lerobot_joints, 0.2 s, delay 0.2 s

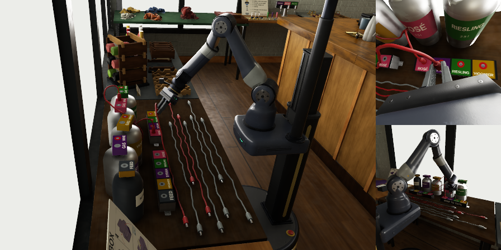R joints 33 45 97 71 32 -114, 547 -180 131, 60 22 -77, 34 -94 0, 16. Torso joints 513. Base. Camera 698 1295 891, -18 -85 -49, -98 17 6
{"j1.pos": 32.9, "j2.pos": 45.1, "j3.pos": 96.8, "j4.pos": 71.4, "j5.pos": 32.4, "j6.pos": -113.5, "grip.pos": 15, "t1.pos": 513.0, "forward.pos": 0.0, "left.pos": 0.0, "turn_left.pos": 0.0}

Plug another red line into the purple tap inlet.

{"j1.pos": 30.8, "j2.pos": 48.2, "j3.pos": 96.6, "j4.pos": 88.2, "j5.pos": 30.8, "j6.pos": -124.6, "grip.pos": 0, "t1.pos": 513.1, "forward.pos": -0.1, "left.pos": 0.1, "turn_left.pos": 0.0}
